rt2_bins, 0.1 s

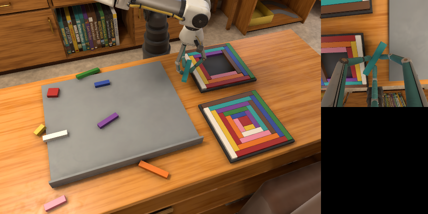R 454 -38 68, -3 2 -100, -57 -82 0, 28, tips 0 -17 200, 20 11 200, -19 12 200. Base. Camera 1135 -414 776, -58 24 -78, 33 94 4

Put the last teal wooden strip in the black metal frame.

0 124 145 128 128 128 141 235 128 128 128 128 128 128 128 128 128 128 128 128
